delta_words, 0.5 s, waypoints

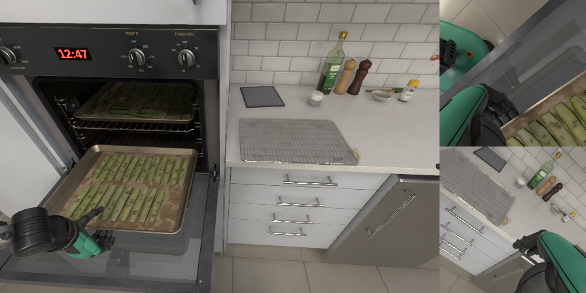R 483 326 245, 0 100 0, 6 0 100, 96, tips 15 -12 123, 21 104 125, 4 106 125, -13 107 122, -28 104 102. L -335 542 278, 6 53 84, 3 -85 53, 51, tips 11 -3 124, 21 -69 126, 4 -69 125, -13 -69 122, -28 -80 110. Camera 1427, 0 67 74, 100 0 0

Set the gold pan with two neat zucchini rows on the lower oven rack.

R right 0t500500500i500501500r500500500 L right 1 up 1 away 76 tipaway 0 close 18t500500499i499507498m499508498r501505498l500499500
